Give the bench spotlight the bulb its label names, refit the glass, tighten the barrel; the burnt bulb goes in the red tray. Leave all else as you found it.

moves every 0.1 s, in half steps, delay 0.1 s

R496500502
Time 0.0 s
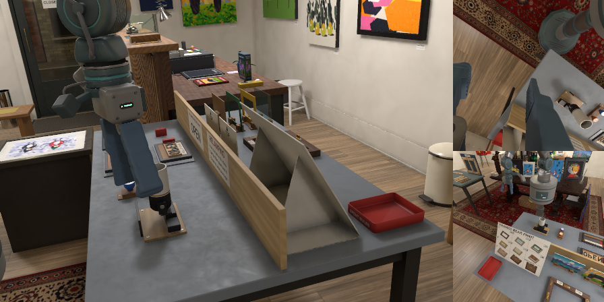C521 R454561390499600500445500583090e393425400

R495502512500506500500
R495504528499516498500
R491510555501534497500
R489512584501550497500
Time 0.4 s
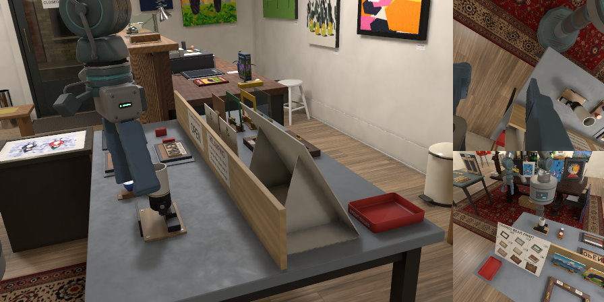C521 R453561393500600500451500587090e393424401

R486516603500562500500
R488516611500564500500
R491516612502566499500
R494516613504568498500
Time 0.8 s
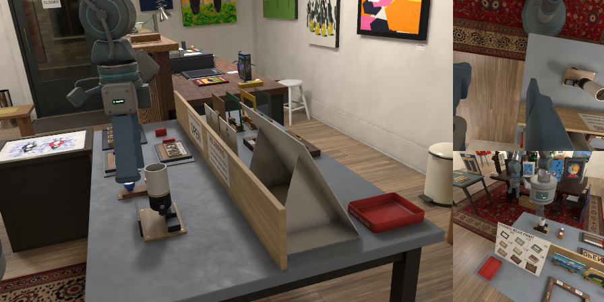C521 R452564414500600499491501600090e394425410

R496516612504568498500
R498518613502568499500
R503518613503570501500
R503518613503570501500
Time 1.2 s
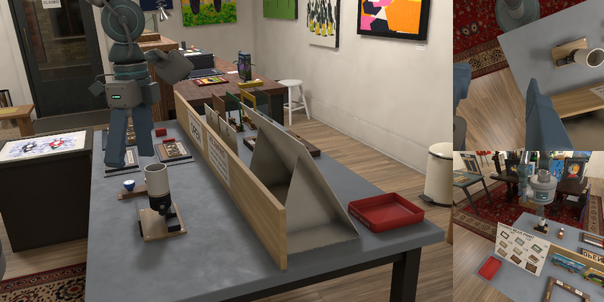C521 R452567436500600499539501592090e396427422

R504518612502572499500
R506518611502574499500
R506518611502578499500
R508518610502580499500
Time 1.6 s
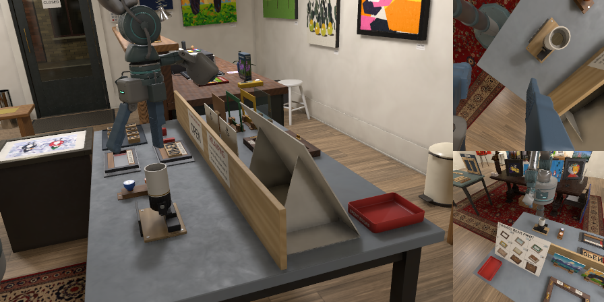C521 R454571459499600499579501561090e399432434

R507524608502586499500
R504530603502592499500
R501546581502594499500
R498564549502592499500
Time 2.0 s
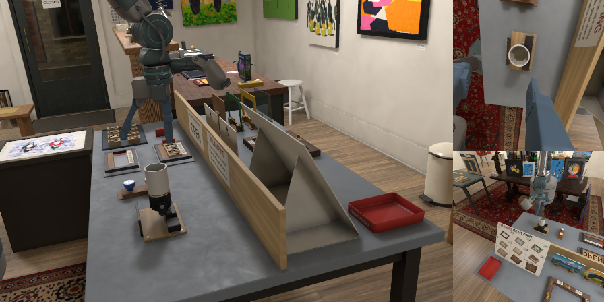C521 R456576480499600499600501504090e402439446

R494568517502578499500
R493554499502554499500
R493532492502530499500
hold
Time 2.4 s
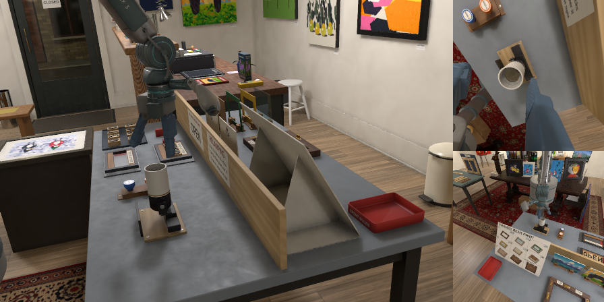C521 R455588484499600500590500457090e406447453

hold
hold
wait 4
R496502497
hold
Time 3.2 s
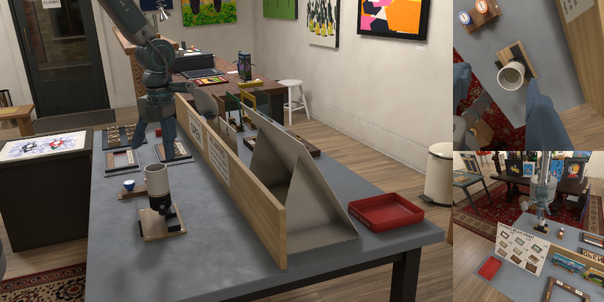C521 R455588484499600500589500455090e407448453

hold
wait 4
R494514494
R491532491501500497490
R488560491
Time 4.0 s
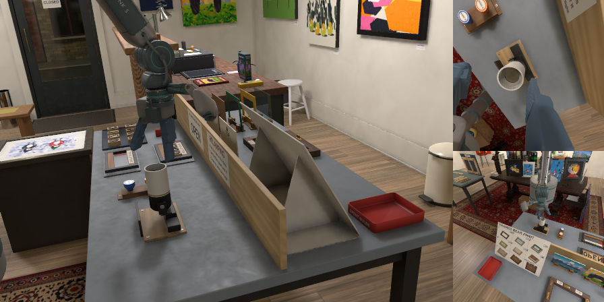C521 R454590483499600500589500455090e407448453

R488576495
R490574499
R494558501
R494538501
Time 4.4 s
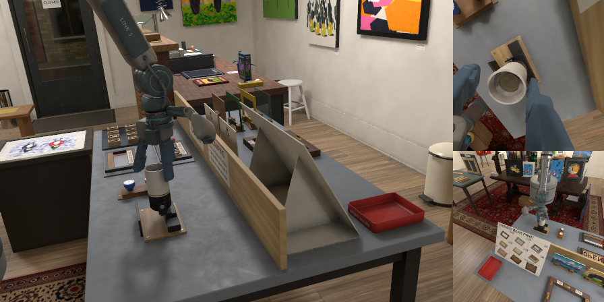C521 R452604483500600500590500455080e412456456

R491524500
R492512502
hold
R497502499
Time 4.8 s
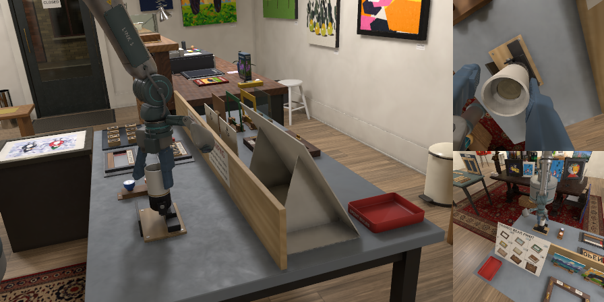C521 R451608483501600500589500455080e413460458

hold
R497502499500500500465
hold
hold
hold
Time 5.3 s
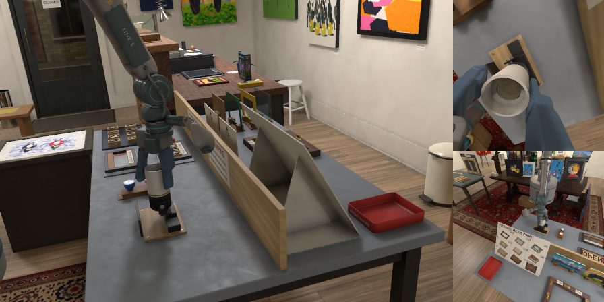C521 R451608483500600500589500455066e414460458

hold
hold
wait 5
R501502506500472500500
R503502514500438500500
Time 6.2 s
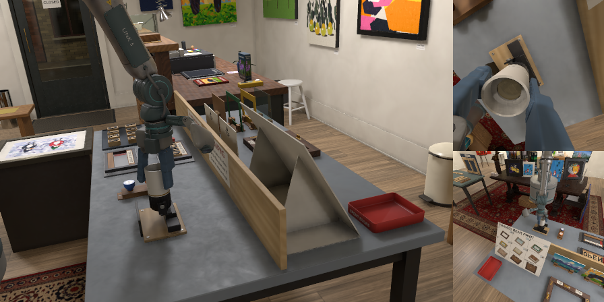C521 R451608483500600500590500455065e413460458

R503502521500406500500
R498502526500390500500
R492502527499380498500
R488502527499380498500
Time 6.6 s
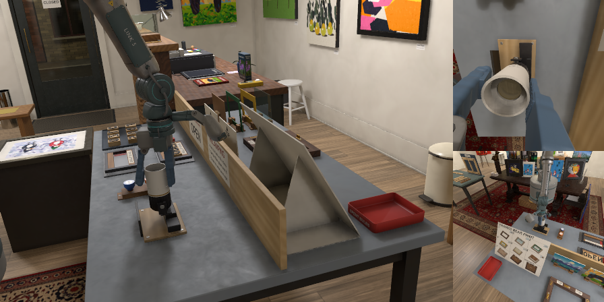C521 R452608487500600501599500511065e413461460

R481502524499380498500
R477502520499380498500
R474502514499380498500
R471502509499380498500
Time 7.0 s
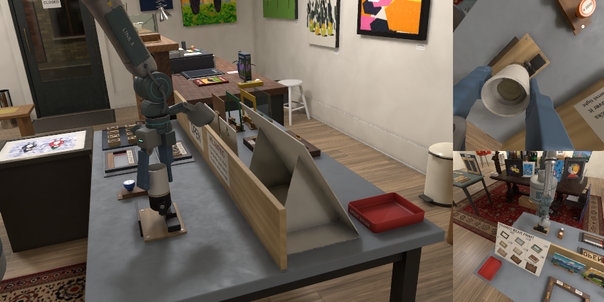C521 R449608492500600500558500582065e411462463

R470502503499380498500
R470502499499380498500
R470502491499380498500
R473502485499380498500
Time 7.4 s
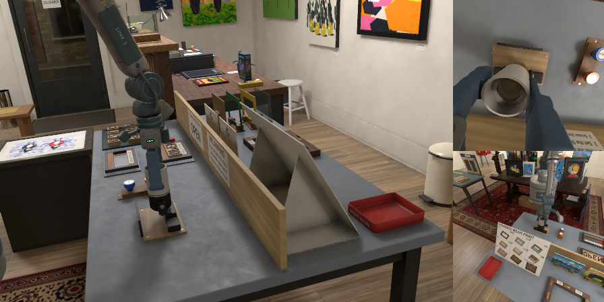C521 R443608493499600500477500597065e408460465

R478502480499380498500
R482502476499380498500
R487502473499380498500
R493502470499380498500
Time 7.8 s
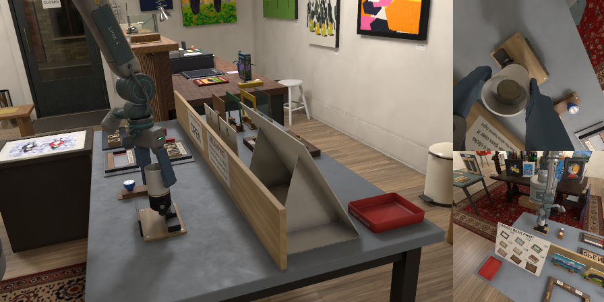C521 R438608489499600500412499547065e407458464

R500502470498380496500
R504502470498380496500
R512502473498380496500
R518502474500380496500
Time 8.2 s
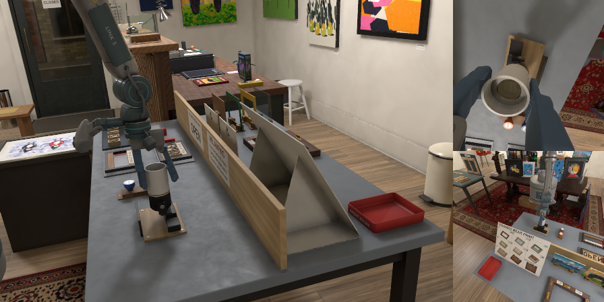C521 R438608484498600500406499466065e409456461

R522502479499380494500
R525502484499382494500
R525502491501398493500
R520502496502418495500
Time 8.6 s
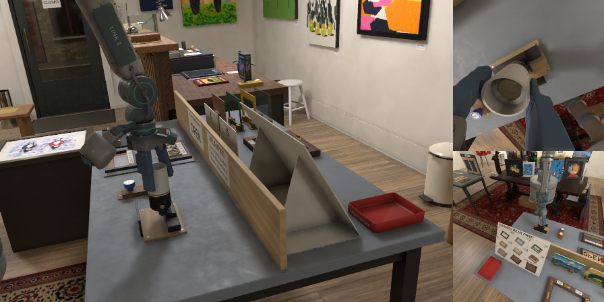C521 R442608479498600499463499407065e411457458

R512502500502452495500
hold
hold
hold
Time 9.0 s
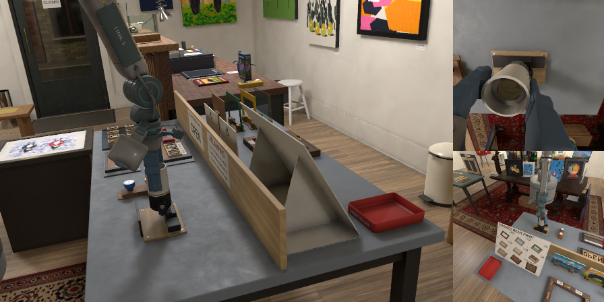C521 R445607479498600499501499400065e412457457

R500502500503502496511
hold
hold
R498502501503500496500
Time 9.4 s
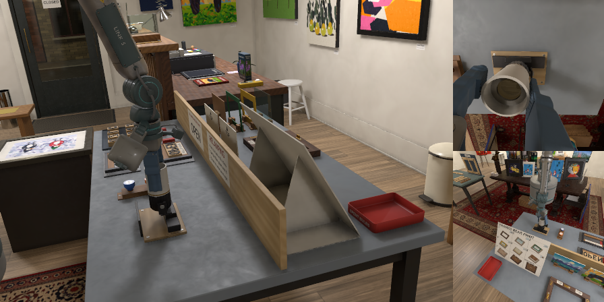C521 R445608479499600499501499400076e412457457

R497502499501506497500
R494502494501516497500
R487502493500538500500
R480500497500566500500
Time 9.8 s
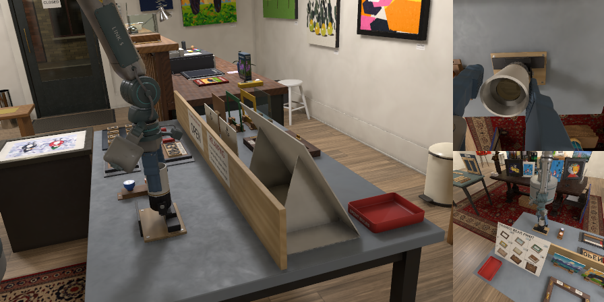C521 R444608478500600500494500400076e412457457

R473500506500592500500
R471500514502608499500
R470502521501618502500
R475502525501622502500
